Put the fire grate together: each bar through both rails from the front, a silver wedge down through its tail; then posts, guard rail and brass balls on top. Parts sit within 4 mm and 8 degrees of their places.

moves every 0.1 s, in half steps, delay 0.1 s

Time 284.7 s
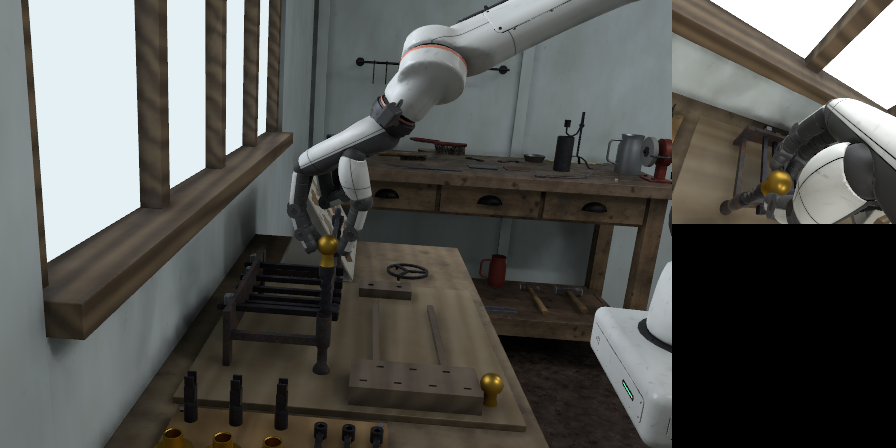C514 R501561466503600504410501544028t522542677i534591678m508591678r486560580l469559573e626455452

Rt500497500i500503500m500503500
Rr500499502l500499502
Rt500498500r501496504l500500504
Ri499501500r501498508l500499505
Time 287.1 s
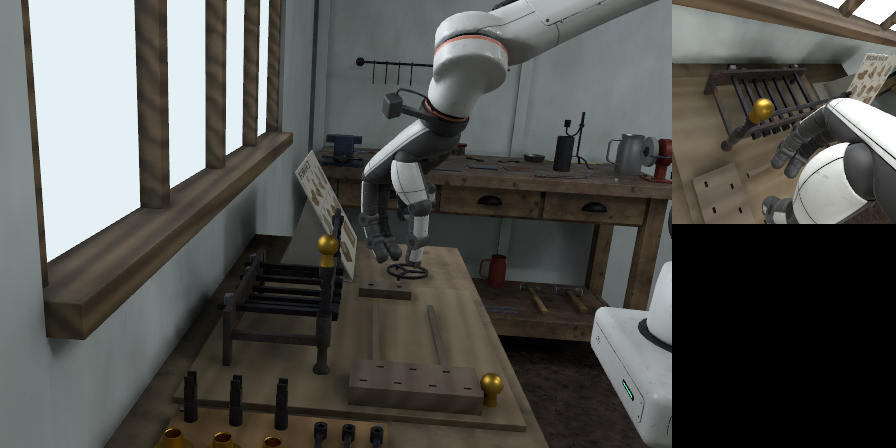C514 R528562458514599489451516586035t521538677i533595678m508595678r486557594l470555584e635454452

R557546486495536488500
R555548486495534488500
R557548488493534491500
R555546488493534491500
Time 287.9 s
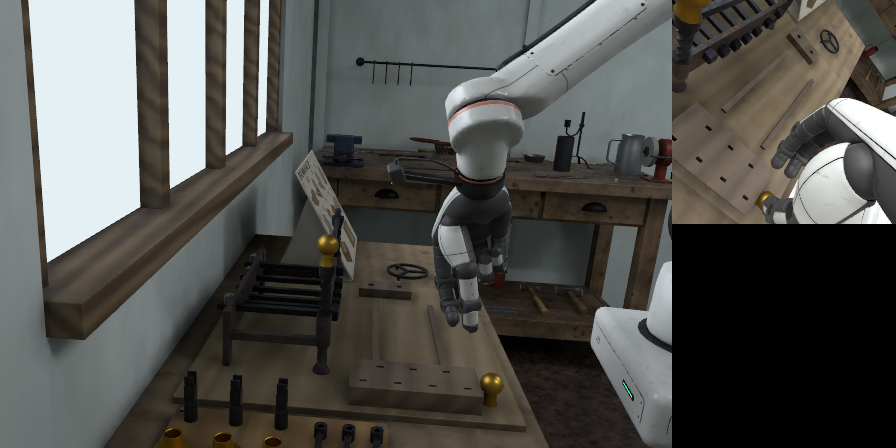C514 R552583451516595473504527596035t521538677i533595678m508595678r486557594l470555584e631455451

R553546490495534490500
R545542491495528492500
R535534492495522492500
R524520496495514494500
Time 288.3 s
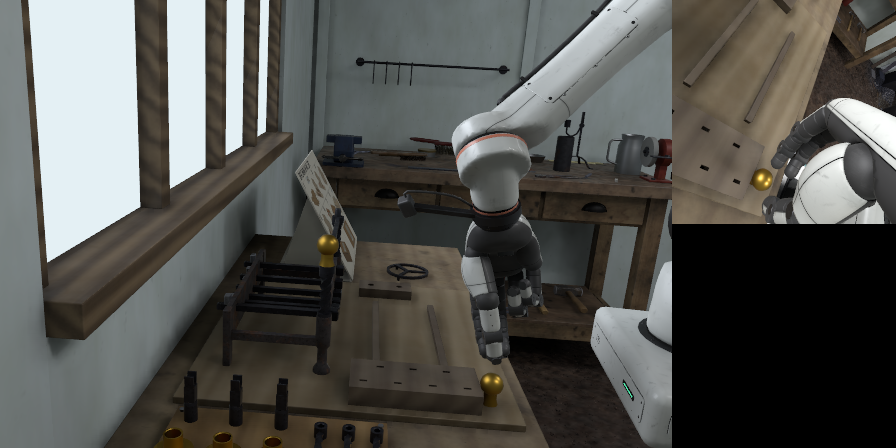C514 R563593448514593465528530591035t521538677i533595678m508595678r486557594l470555584e628455450

R510506499498506498500
hold
hold
hold
hold
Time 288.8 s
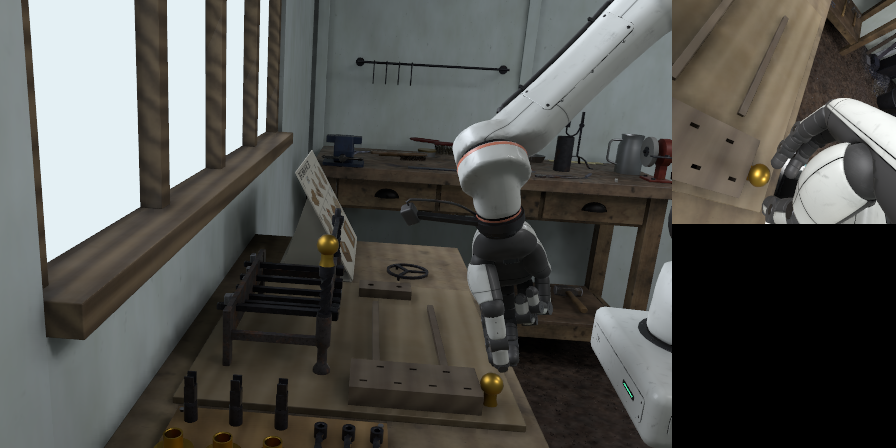C514 R565594447514592463533531589035t521538677i533595678m508595678r486557594l470555584e626455450

hold
R500502500
hold
hold
R500498502
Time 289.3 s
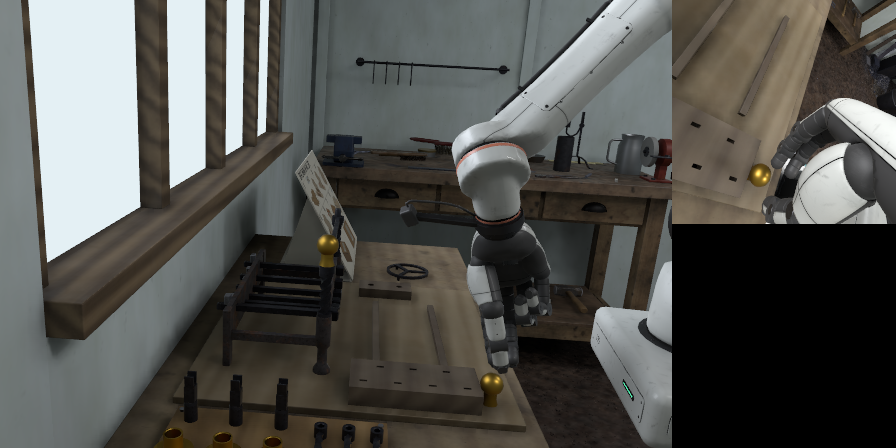C514 R565595447514592463533531589035t521538677i533595678m508595678r486557594l470555584e626455450

hold
R500502502
R498514502
R496526502
R494532505
R494530505
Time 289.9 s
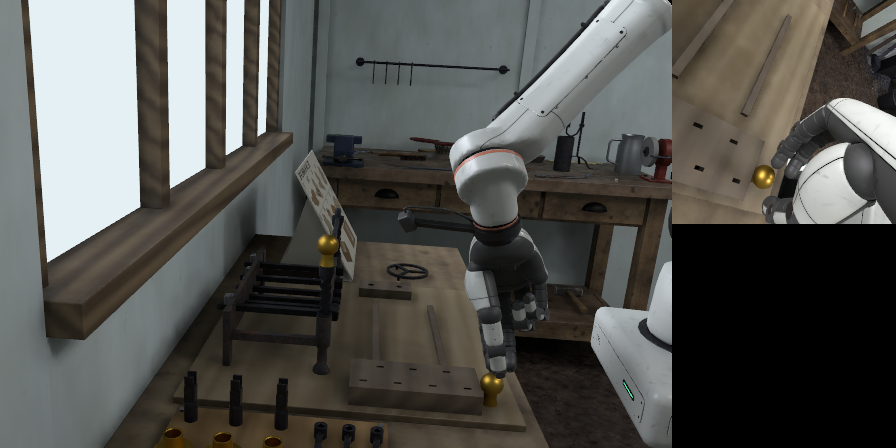C514 R564598448514592463533531589035t521538677i533595678m508595678r486557594l470555584e623456450

R496528504
R498524504i500499500
R498514502
hold
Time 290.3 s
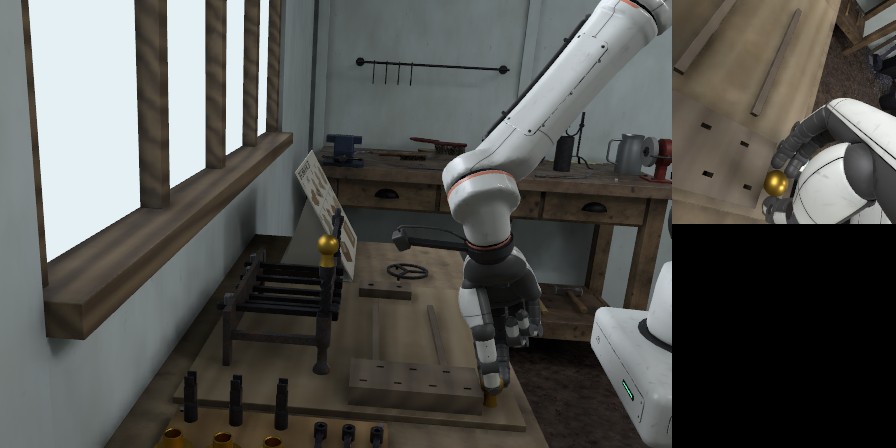C514 R563604448514592463533531589035t521538677i533595678m508595678r486557594l470555584e617457449

hold
Rt500503500i500497500m500497500
Rt500505500i500495500m500494500
Rt500505500i500495500
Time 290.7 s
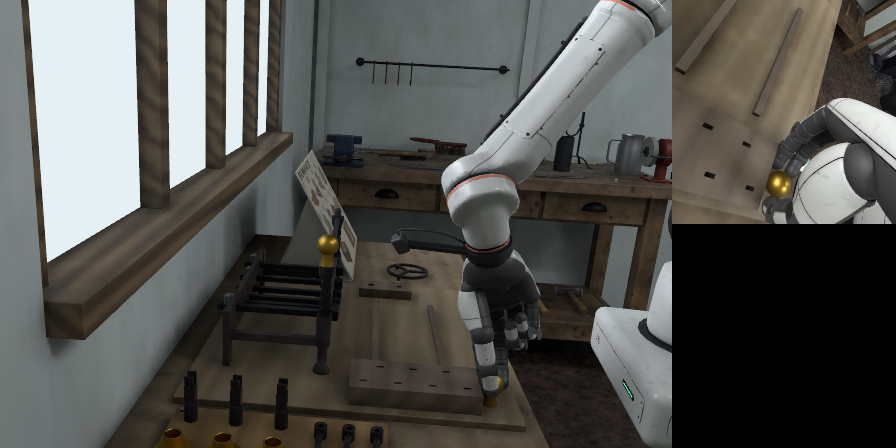C514 R563605448514592463533531589034t521539677i533594678m508594678r486557594l470555584e616457449

Rt500499500i500495500m501494500
Rt500499500i500499500m501494500
Rt500505499i500498499m500498499
Rt501515496i499496498m499497497r500500497l500501498
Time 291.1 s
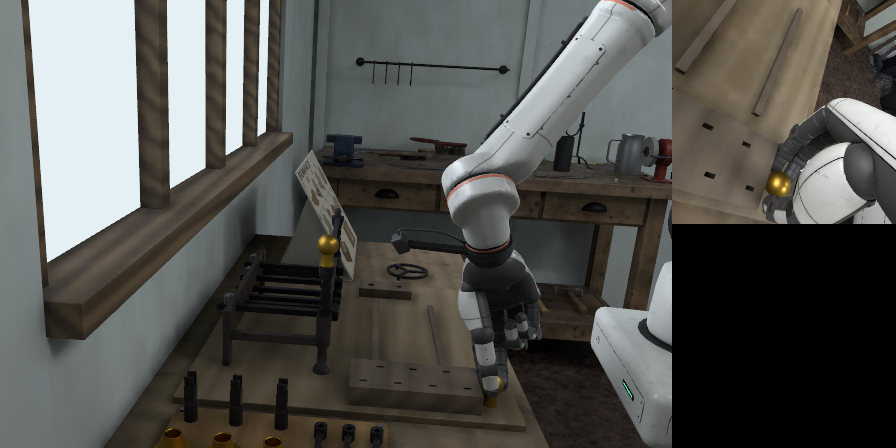C514 R563605448514592463533531589027t521539677i534589678m509587679r486557594l470555584e616457449

Rt501518495i499494498m499496497r500500496l501500496
Rt501515496i499493498r500500496l501501496
Rt501513497i499492498m500494498r500500496l501501496
Rr500500496l501501496
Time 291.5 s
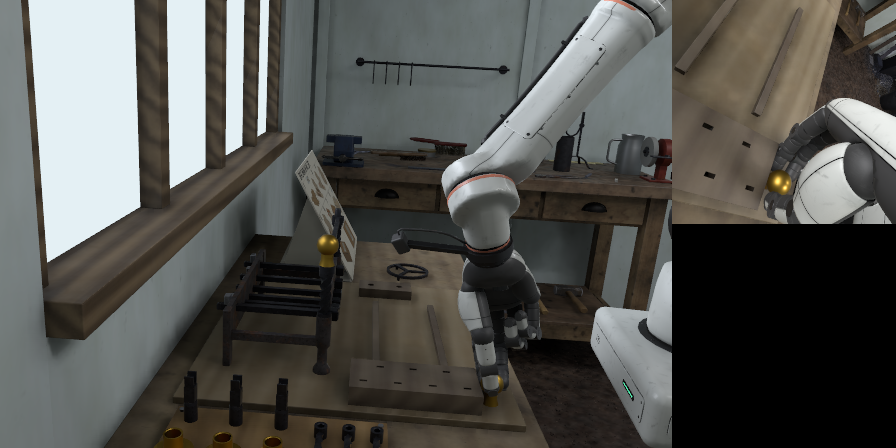C514 R563605448514592463533531589024t521544676i534589678m508588678r486557590l470556581e616457449

Rr500501496
Rr500501496l500501497
R500496502r499501496l500501497
R498478504
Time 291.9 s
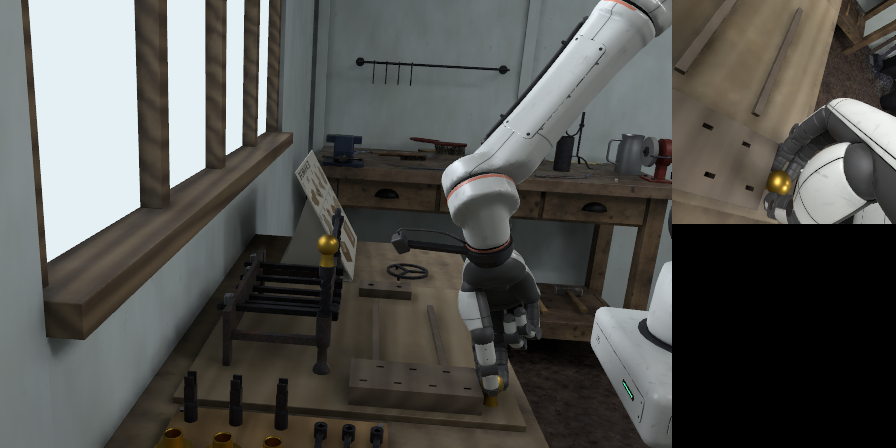C514 R563605448514592463533531589024t521543676i534589678m509588678r486558585l470557576e616457449

R495458511r499501497l500501497
R487442526500498500500t501514496m500493497
R475432545500496500500t501515496i499492498r500502498l500501498
R464430560t502517495i498491497m500492496l500501499
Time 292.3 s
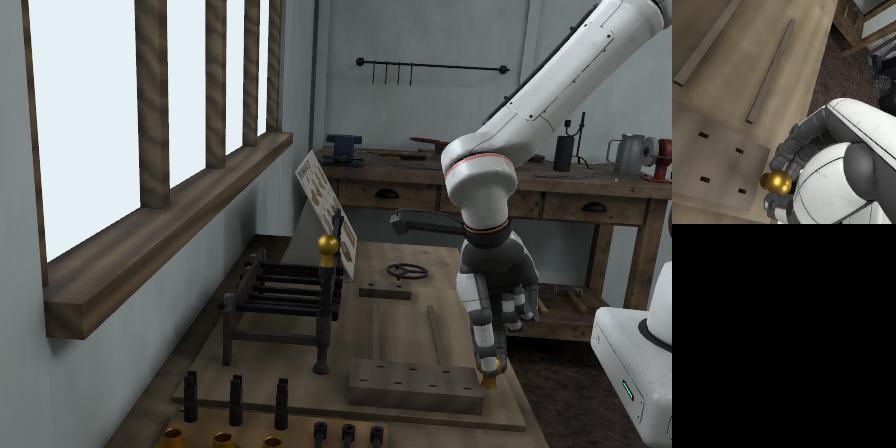C514 R561597451514592464532531590024t522543676i534589678m509588678r486558581l469558573e622456450

R457430571500496498500t502519495i498489497m500491496r500502499
R454432575
R454436577502496500500
R452440579502494500500m499491497
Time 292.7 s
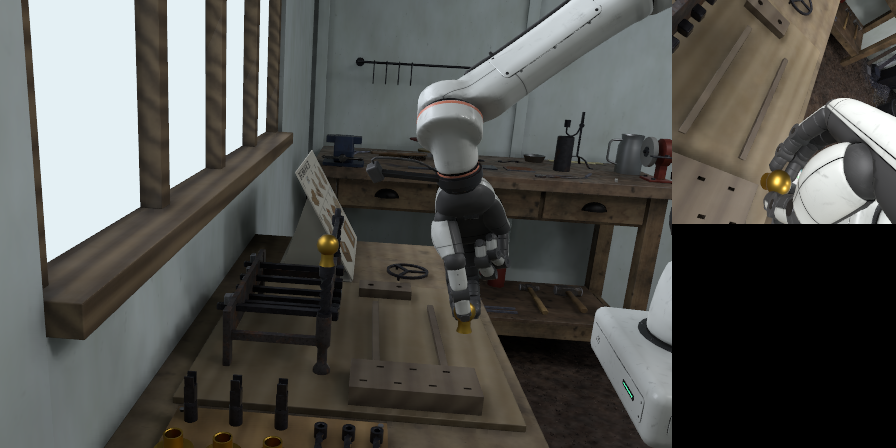C514 R552582465515592463531531590023t522544676i534589678m509588677r486560580l469559572e624456453

R452442579
R450444582502496500500
R451444586502494502500
R450448584
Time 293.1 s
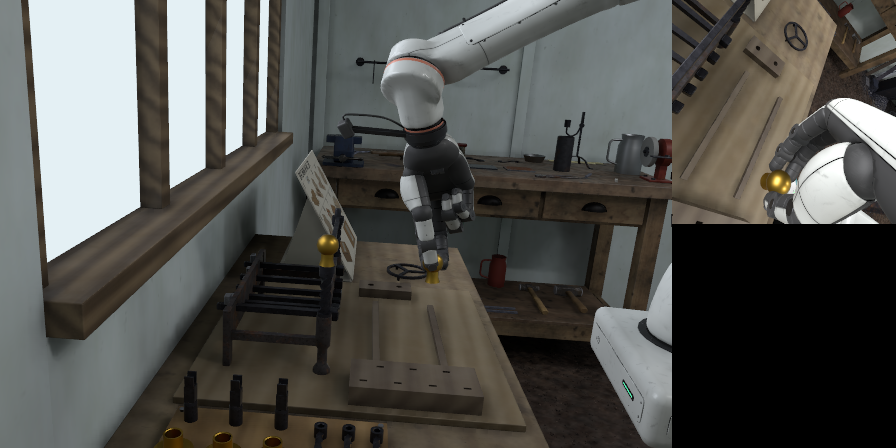C514 R542568483516592464528531591023t522544676i534589678m508588678r486561580l469559572e619457456

R450450584500496500500
R449452586500496500500
R449454586500496502500
R449456588502496502500
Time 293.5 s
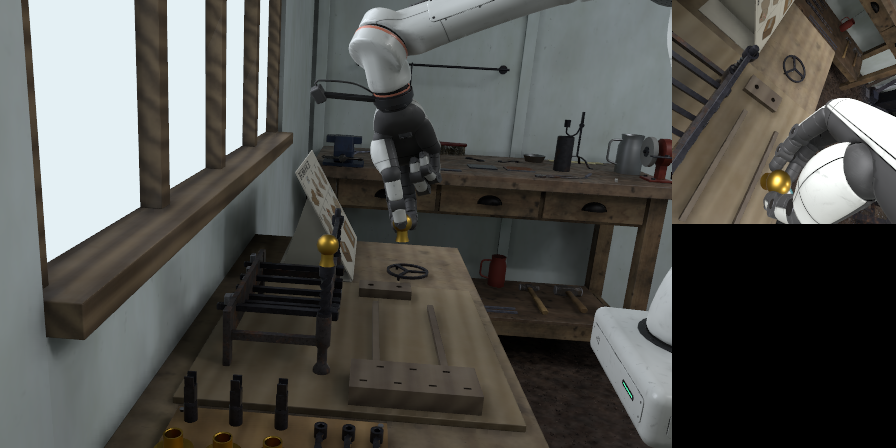C514 R530558501518591464525532592023t522544676i534589678m508588678r486561580l469559572e610460462

R447460588502496502500
R447466588502496502500
R447472590500496502500
R449482588500496502500
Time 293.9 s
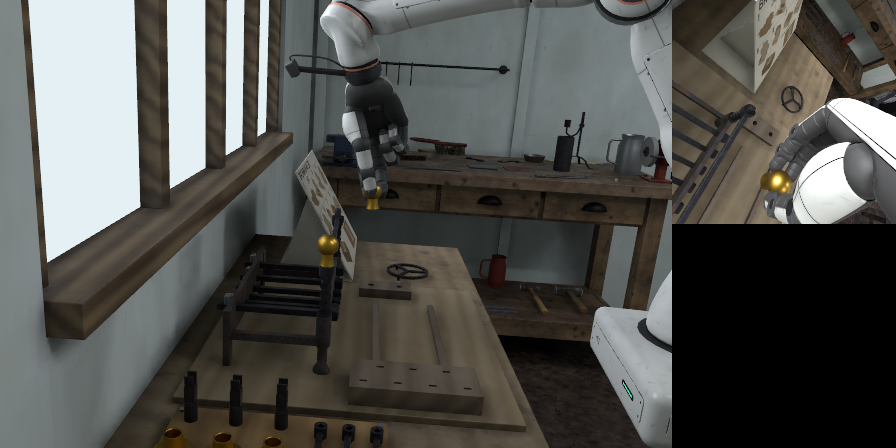C514 R518549521519592465522531593023t522544676i534589678m508588678r486561580l469559572e598466470

R450494584
R460512564502498502500
R473528547
R485538526502498502500
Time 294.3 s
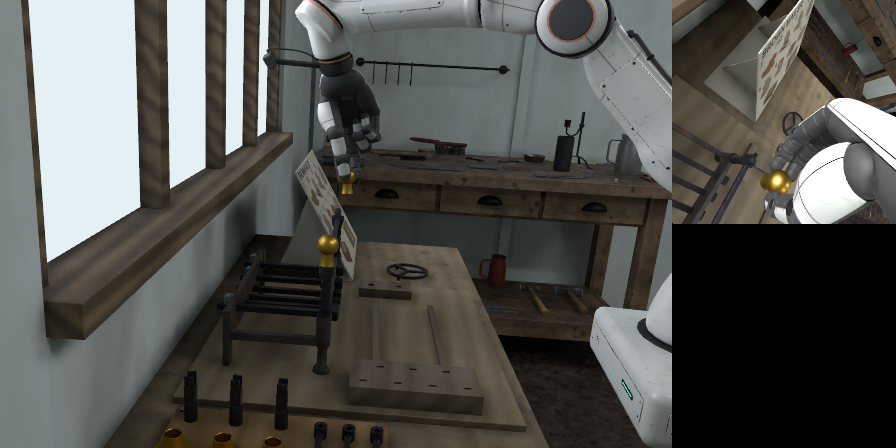C514 R508548538520591465520532593023t522544676i534589678m508588678r486561580l469559572e585479481

R493536511
R498522500
R502506498500500502500
R502498498
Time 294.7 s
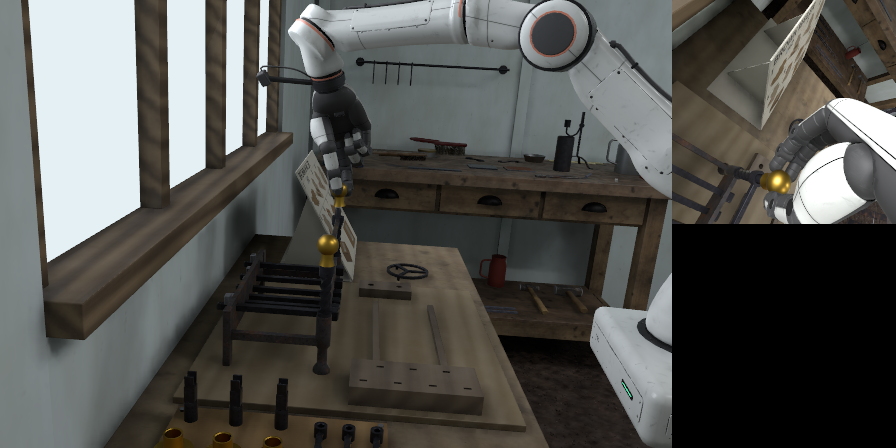C514 R505555542520592465519531593023t522544676i534589678m508588678r486561580l469559572e582483483

hold
Rt500518495
hold
hold
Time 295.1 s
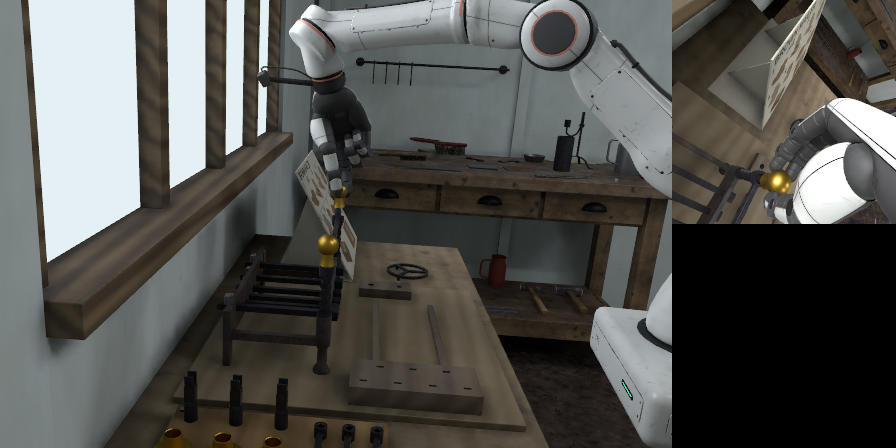C514 R505555542520592465519531593023t522544676i534589678m508588678r486561580l469559572e582482483

R504496496
hold
hold
hold
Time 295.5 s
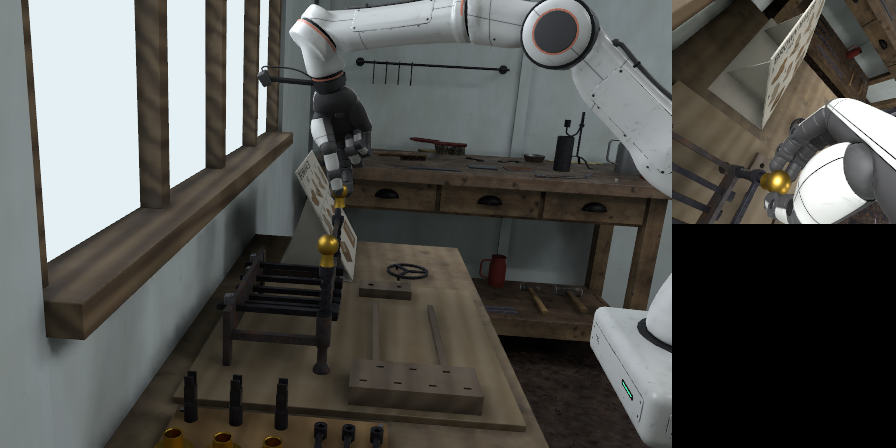C514 R505555542519592465519531593023t521544676i534589678m508588678r486561580l469559572e582482483

R502500500502500502500
R504502500507500507500
R506504497507500509500
R504506496505500506500
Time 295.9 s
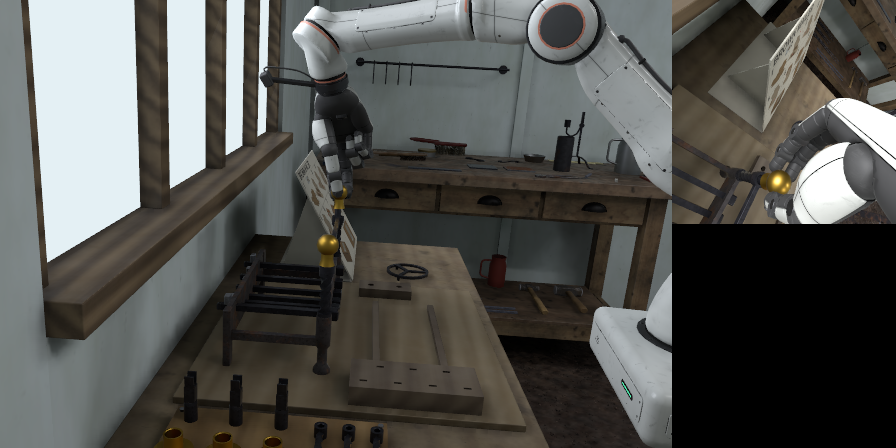C514 R505556542517593468517529594023t521544676i534589678m508588678r486561580l469559572e584480482

R502508498
R502510498
R502508500
R502506500
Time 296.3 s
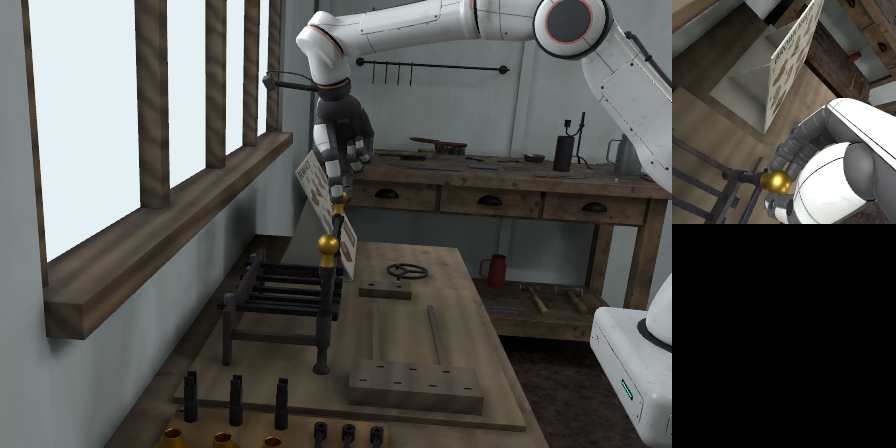C514 R505558542515594469517528594023t521544676i534589678m508588678r486561580l469559572e586478481

R502506500
R502508500
R502508500t501509497i499495498m500495498
Rt500501500i500499500m500499500
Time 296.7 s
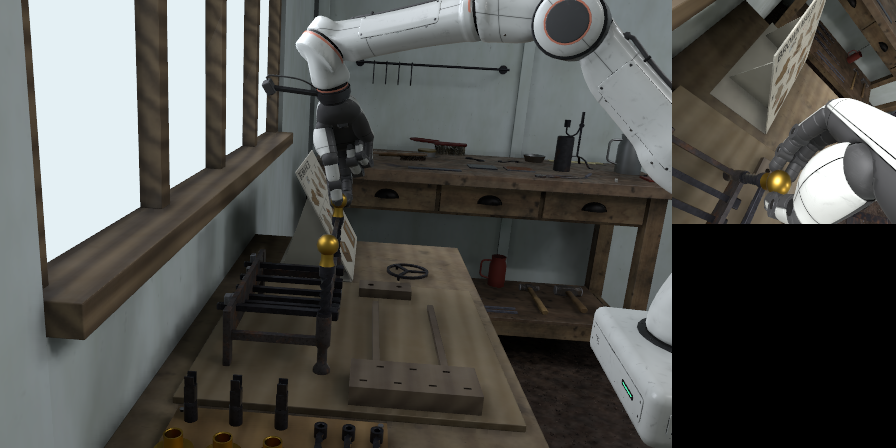C514 R505560542515594469517528594023t521544676i534589678m508588678r486561580l469559572e585478481

R504500498t500499500i500501500m500501500
Rt500499500i500502500m500502500
Rt500499500i500503500m500503500
Rt500498500i500503500m500503500
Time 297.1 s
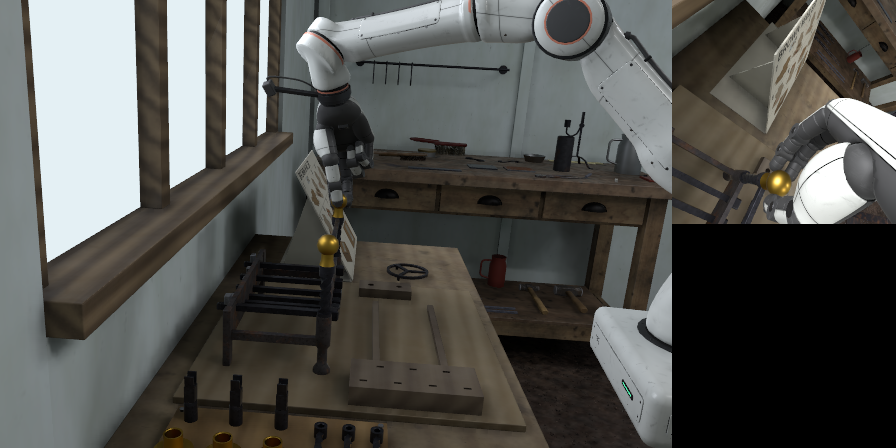C514 R506561542515594469517528594028t521541677i534590678m508590678r486561580l469559572e585478481

Rt500496500i500505500m500505500r500499502l501498504
Rt500497500i500503500r500497509
Rr500499507l501497508
Rr500499504l500499505
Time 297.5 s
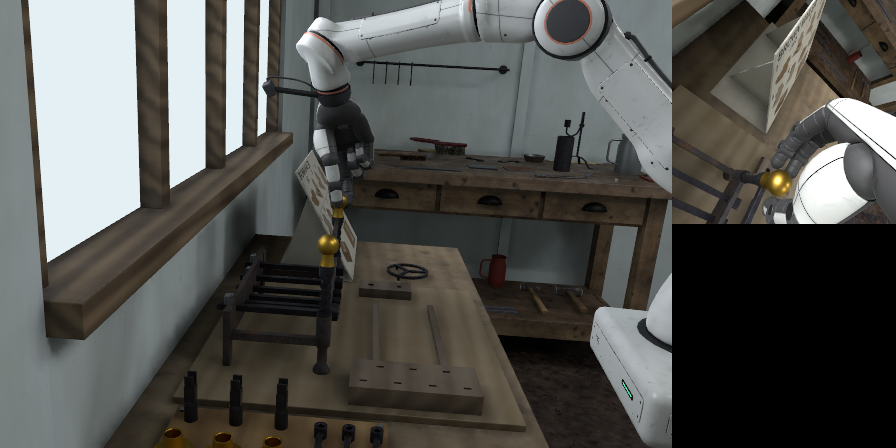C514 R506561542515594469517528594036t521538677i534595678m508595678r486558586l469557576e585478481

Rr500500503l500499503
Rl500500502
Rr500500503l501500502
Rr500500503l501500502
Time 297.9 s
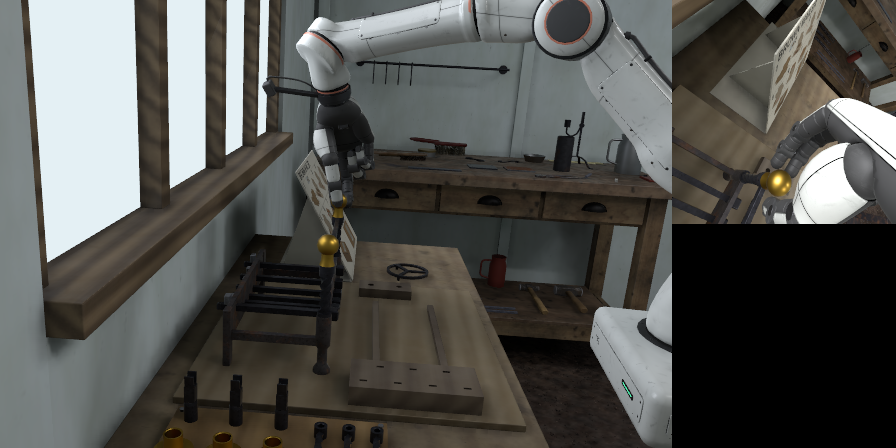C514 R506561542515594469517528594036t521538677i534595678m508595678r486558590l469556581e585478481

Rr500500503l501500503
R502488500r500499502
R502468500r500499502
R504456500
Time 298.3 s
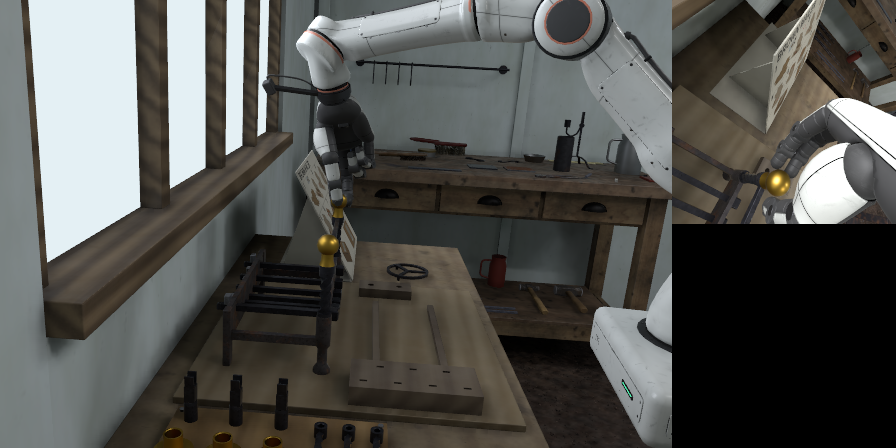C514 R506559542515594469517528594036t521538677i534595678m508595678r486558593l470556584e585478481

R506460497
R519470490t501495500i500506500m500506500
R538472482t501489500i500511500m500511500
R558470476t500485500i500515500m500515500
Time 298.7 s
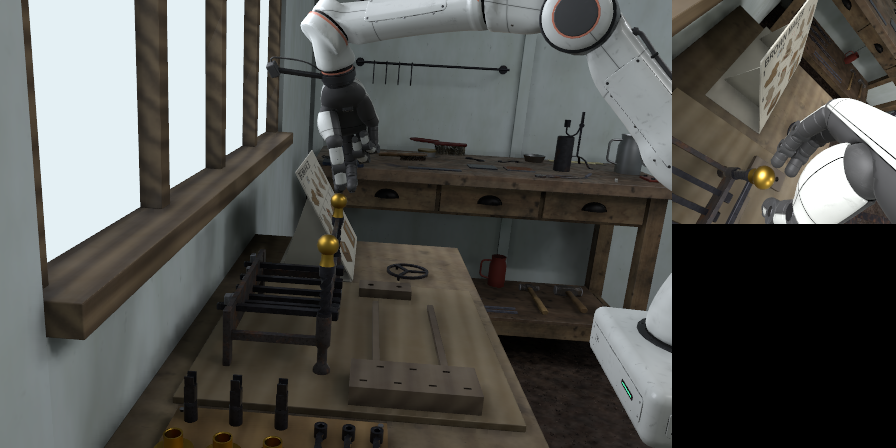C514 R508552541515594469517528594043t521535677i534599678m509599678r486557594l470556584e588476480

R569468471t500483500i500516500m500516500
R573470468
R573472470t500494500
R566474473
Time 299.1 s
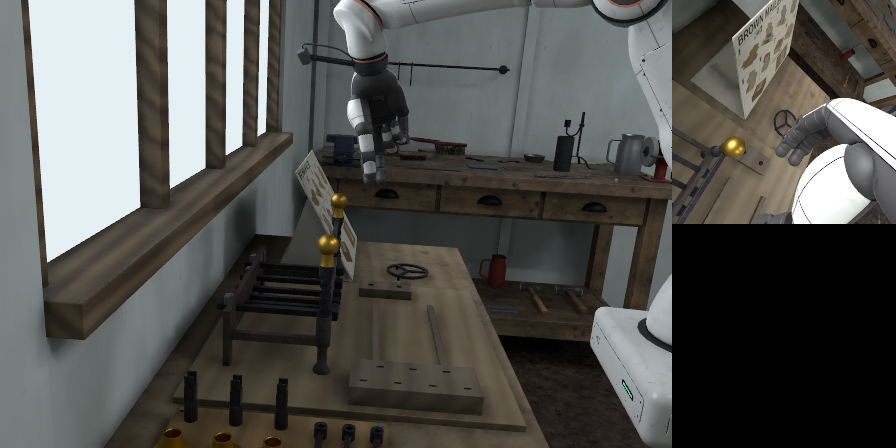C514 R523545535515594469517528594078t521517677i534616678m509616678r486557594l470556584e601466473

R552480478
R535488486
R516494494
hold
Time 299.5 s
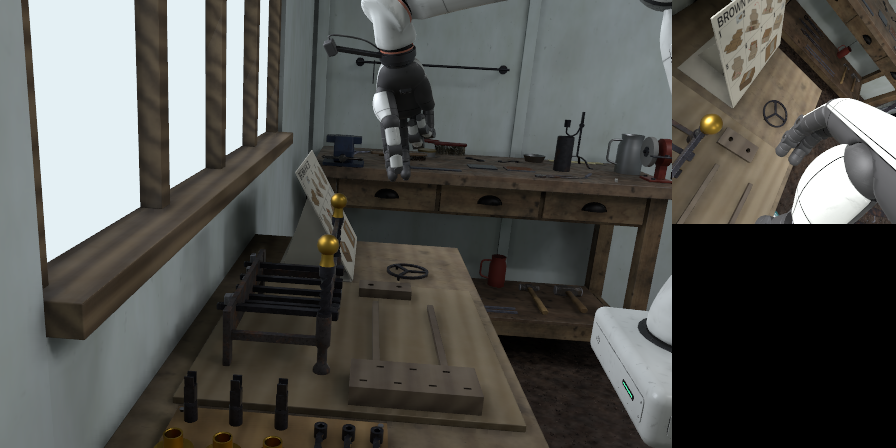C514 R532542531515594469517528594080t521516677i534617678m509617678r486557594l470556584e611460468

hold
hold
hold
hold
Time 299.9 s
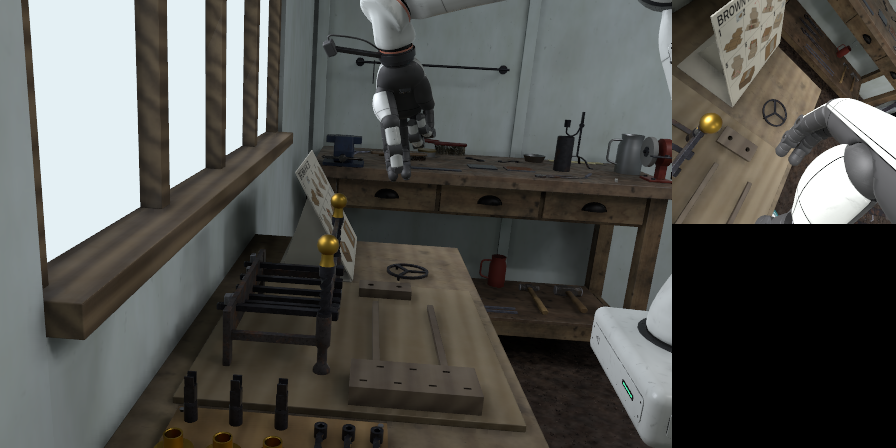C514 R532542531515594469517528594080t521516677i534617678m509617678r486557594l470556584e611460468

hold
hold
hold
hold
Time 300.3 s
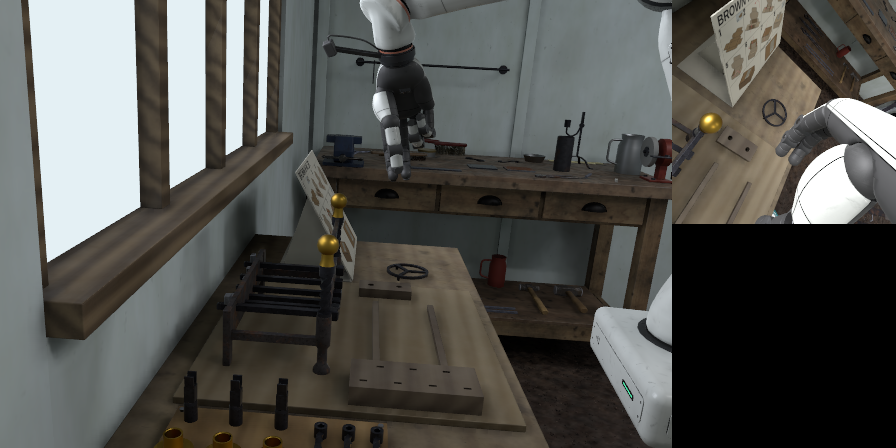C514 R532542531515594469517528594080t521516677i534617678m509617678r486557594l470556584e611460468

hold
hold
hold
hold
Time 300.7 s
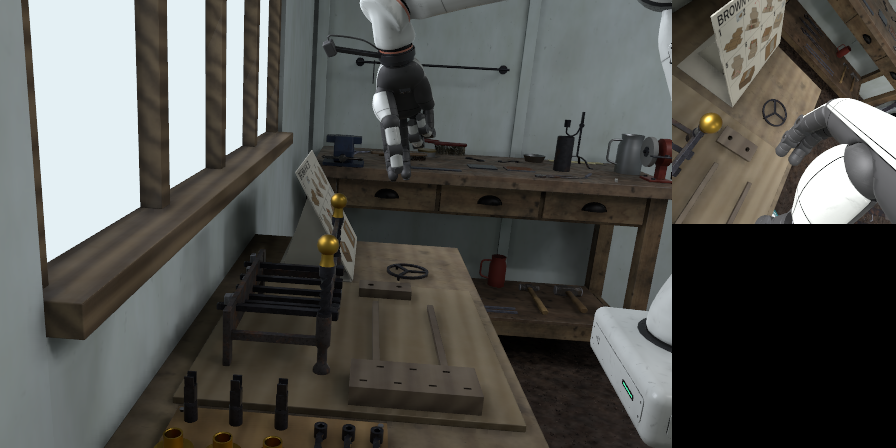C514 R532542531515594469517528594080t521516677i534617678m509617678r486557594l470556584e611460468

done
